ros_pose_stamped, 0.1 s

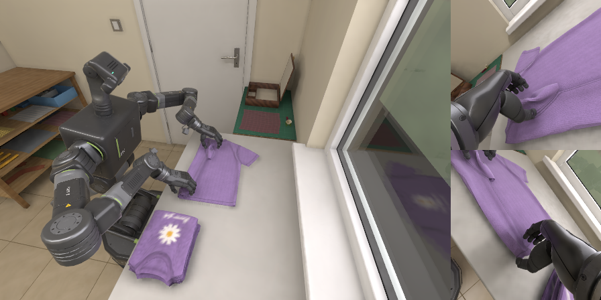R 398 -113 34, 0 -1 -100, 91 41 0, 48, tips 15 15 124, 21 78 125, 4 78 125, -13 77 122, -27 80 109. L 461 190 35, 12 2 -99, -99 -10 -12, 53, tips 15 -13 124, 21 -81 125, 4 -81 125, -13 -80 121, -28 -83 109. Base. Camera 666 -626 749, -12 74 -66, 99 16 1
right_pose: {position: {x: 0.3985, y: -0.1131, z: 0.0342}, orientation: {x: 0.545, y: 0.839, z: -0.002, w: 0.002}}
right_gripper: {position: 0.0480}
right_thumb: {thumb_x: 0.0152, thumb_y: 0.0149, thumb_z: 0.1240}
right_index: {index_x: 0.0211, index_y: 0.0782, index_z: 0.1249}
right_middle: {middle_x: 0.0042, middle_y: 0.0776, middle_z: 0.1253}
right_ring: {ring_x: -0.0127, ring_y: 0.0775, ring_z: 0.1215}
right_little: {little_x: -0.0274, little_y: 0.0796, little_z: 0.1095}
left_pose: {position: {x: 0.4611, y: 0.1899, z: 0.0354}, orientation: {x: -0.739, y: 0.671, z: -0.040, w: 0.047}}
left_gripper: {position: 0.0532}
left_thumb: {thumb_x: 0.0150, thumb_y: -0.0126, thumb_z: 0.1243}
left_index: {index_x: 0.0213, index_y: -0.0809, index_z: 0.1253}
left_middle: {middle_x: 0.0040, middle_y: -0.0808, middle_z: 0.1253}
left_ring: {ring_x: -0.0126, ring_y: -0.0805, ring_z: 0.1214}
left_little: {little_x: -0.0275, little_y: -0.0826, little_z: 0.1091}
base: {forward: 0.0000, left: 0.0000, turn_left: 0.000}

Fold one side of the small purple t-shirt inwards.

right_pose: {position: {x: 0.4013, y: -0.1119, z: 0.0341}, orientation: {x: 0.545, y: 0.839, z: -0.002, w: 0.002}}
right_gripper: {position: 0.0475}
right_thumb: {thumb_x: 0.0152, thumb_y: 0.0151, thumb_z: 0.1241}
right_index: {index_x: 0.0212, index_y: 0.0779, index_z: 0.1249}
right_middle: {middle_x: 0.0042, middle_y: 0.0778, middle_z: 0.1253}
right_ring: {ring_x: -0.0126, ring_y: 0.0780, ring_z: 0.1214}
right_little: {little_x: -0.0273, little_y: 0.0800, little_z: 0.1094}
left_pose: {position: {x: 0.4648, y: 0.1902, z: 0.0358}, orientation: {x: -0.739, y: 0.670, z: -0.041, w: 0.047}}
left_gripper: {position: 0.0523}
left_thumb: {thumb_x: 0.0150, thumb_y: -0.0130, thumb_z: 0.1242}
left_index: {index_x: 0.0213, index_y: -0.0806, index_z: 0.1253}
left_middle: {middle_x: 0.0038, middle_y: -0.0807, middle_z: 0.1252}
left_ring: {ring_x: -0.0125, ring_y: -0.0810, ring_z: 0.1212}
left_little: {little_x: -0.0275, little_y: -0.0829, little_z: 0.1090}
base: {forward: -0.0001, left: 0.0001, turn_left: 0.001}
